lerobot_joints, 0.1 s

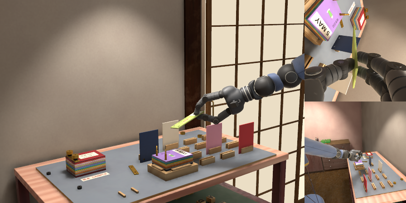R joints 62 134 -94 131 7 0 88, 438 -741 219, 91 -4 -41, 41 -1 91, 0, tips 0 -11 176, 15 9 178, -15 10 178. Torso joints 618. Base. Camera 377 673 552, 17 -97 -20, -99 -17 -2
{"j1.pos": 61.5, "j2.pos": 133.5, "j3.pos": -93.6, "j4.pos": 131.3, "j5.pos": 6.6, "j6.pos": 0.2, "j7.pos": 88.2, "grip.pos": 0, "thumb_x.pos": 0.0, "thumb_y.pos": -10.6, "thumb_z.pos": 176.0, "index_x.pos": 15.2, "index_y.pos": 9.5, "index_z.pos": 177.8, "middle_x.pos": -15.2, "middle_y.pos": 10.1, "middle_z.pos": 177.7, "t1.pos": 617.6, "forward.pos": 0.0, "left.pos": 0.0, "turn_left.pos": 0.0}

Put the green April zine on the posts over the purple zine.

{"j1.pos": 67.0, "j2.pos": 130.6, "j3.pos": -102.9, "j4.pos": 129.7, "j5.pos": 16.1, "j6.pos": 5.9, "j7.pos": 80.2, "grip.pos": 0, "thumb_x.pos": 0.0, "thumb_y.pos": 10.5, "thumb_z.pos": 165.1, "index_x.pos": 15.2, "index_y.pos": -7.9, "index_z.pos": 169.9, "middle_x.pos": -15.2, "middle_y.pos": -6.0, "middle_z.pos": 170.4, "t1.pos": 617.2, "forward.pos": 0.0, "left.pos": 0.0, "turn_left.pos": 0.0}
